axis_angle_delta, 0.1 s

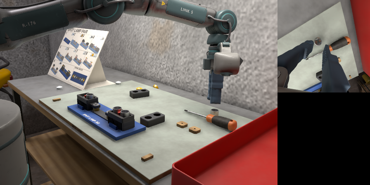R 674 -389 78, -13 -11 -99, -74 -65 17, 32. Base. Camera -69 -811 362, 65 69 -30, 73 -68 0

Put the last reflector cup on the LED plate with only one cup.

position: 0.7 -0.4 -1.0; rotation: -0.45 -0.85 -0.27 0.6
base: 0.0 0.0 0.0
